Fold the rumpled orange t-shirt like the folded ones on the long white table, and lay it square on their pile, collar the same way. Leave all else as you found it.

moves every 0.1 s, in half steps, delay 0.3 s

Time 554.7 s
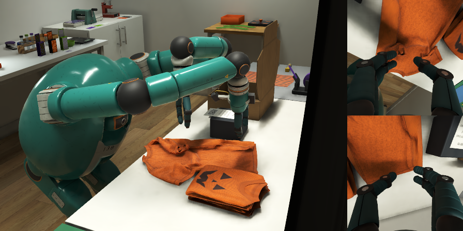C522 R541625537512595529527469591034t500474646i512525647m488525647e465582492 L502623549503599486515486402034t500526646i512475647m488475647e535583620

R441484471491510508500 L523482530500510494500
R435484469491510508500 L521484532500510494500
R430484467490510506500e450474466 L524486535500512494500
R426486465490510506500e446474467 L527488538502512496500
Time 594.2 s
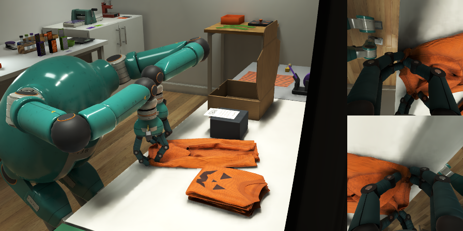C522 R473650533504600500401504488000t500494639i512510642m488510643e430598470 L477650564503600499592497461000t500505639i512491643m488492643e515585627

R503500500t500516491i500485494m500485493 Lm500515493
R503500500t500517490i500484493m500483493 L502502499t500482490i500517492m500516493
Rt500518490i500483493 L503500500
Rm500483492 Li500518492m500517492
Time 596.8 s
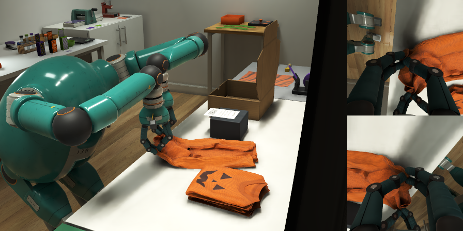C522 R478638532504600504400504496000t500495641i512508645m488508645e431592471 L482638564503600496595496469000t500504642i512491645m488493645e514581632

R531466500506508500500 L533466501500492500500
R535464502504508499500 L537464503500492500500
R537468503504508499500 L537468503497492500500
R537472503504508499500 L538472505497492500500
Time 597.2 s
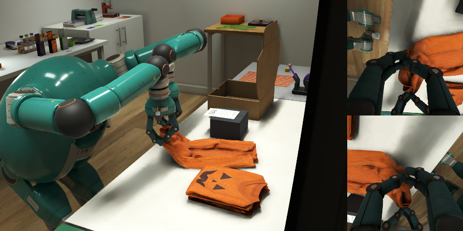C522 R484630532504600507400504501000t500495641i512508645m488508645e433589474 L488630564503600495597496474000t500504642i512492645m488493645e513578636

R537476503503506500500 L538476505500492500500
R535480502503506500500 L534478503498494501500
R534484503503506500500 L534482503497494500500
R534484503503506500500 L535486504499492498500
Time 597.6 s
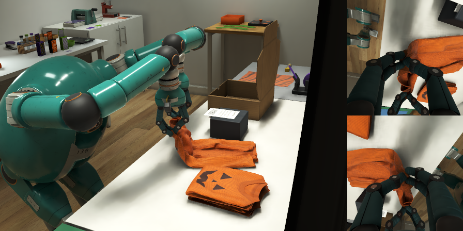C522 R492624533505599510400504507000t500495641i512508645m488508645e437587478 L497624565503600494598496480000t500504642i512492645m488493645e512576640

R535488504502506499500 L535488504500492500500
R532492504503506497500 L532490504498492501500
R520496502 L519496504
R506498500
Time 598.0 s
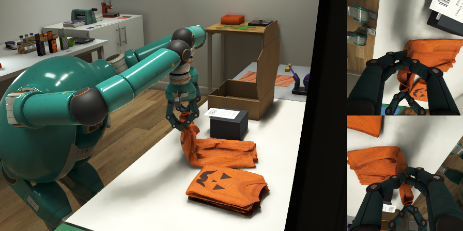C522 R500620534505599512401503511000t500495641i512508645m488508645e441585483 L504620566503600493599496486000t500504642i512492645m488493645e512576642

R500498500500500500500
L499500498
hold
hold
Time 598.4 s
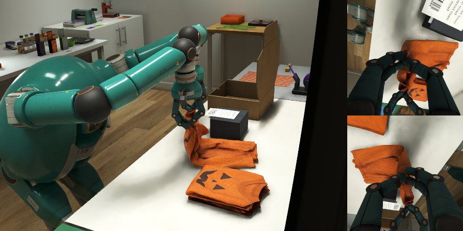C522 R503620534506599513401504513000t500495641i512508645m488508645e442585485 L507620566502600493599497488000t500504642i512492645m488493645e512577643

hold
B501500500
B510500500
B525500500
B539500500
B545500500
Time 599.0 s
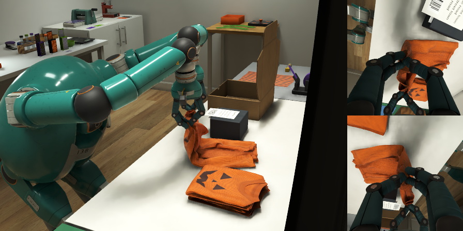C522 R503619534506599513401504513000t500495641i512508645m488508645e443585484 L507619566503600493599496488000t500504642i512492645m488493645e513577642

B542500500
B529500500
B512500500
R493496504
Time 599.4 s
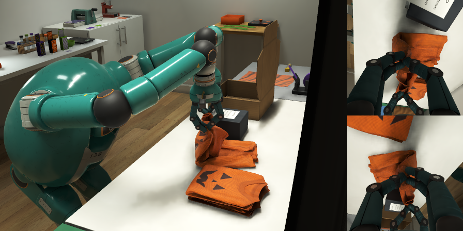C522 R520620525505599513401503513000t500495641i512508645m488508645e459585475 L524620556502600493599497488000t500504642i512492645m488493645e529577634

hold
hold
hold
hold
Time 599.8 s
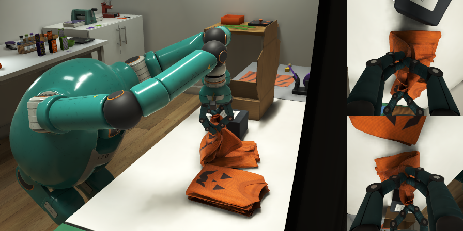C522 R522619524506599513401504513000t500495641i512508645m488508645e462585474 L526620555503600493599497488000t500504642i512492645m488493645e532577632

hold
hold
hold
hold
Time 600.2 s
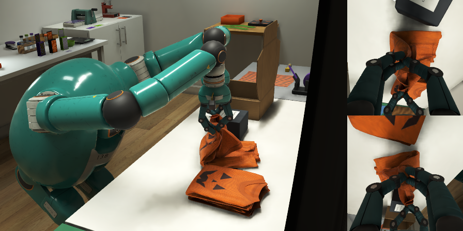C522 R522620523505599513401504513000t500495641i512508645m488508645e462585474 L526620555503600493599497488000t500504642i512492645m488493645e532577632

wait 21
R510502515502500499500 L508502512
R519504529 L517504523499500498500
R523504533503502500500 L522504526
R525506529504502499500 L522504523497498500500
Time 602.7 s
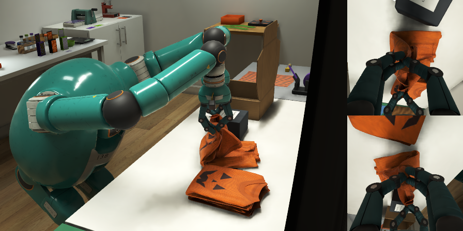C522 R522620524506599513401504513000t500495641i512508645m488508645e462586474 L526620556503600493599497488000t500504642i512492645m488493645e532577633

R522506523 L521506519
R521508519503502497500 L521508516
R519508513503502497500 L520508514499498498500
R516510507503500497500 L518508509
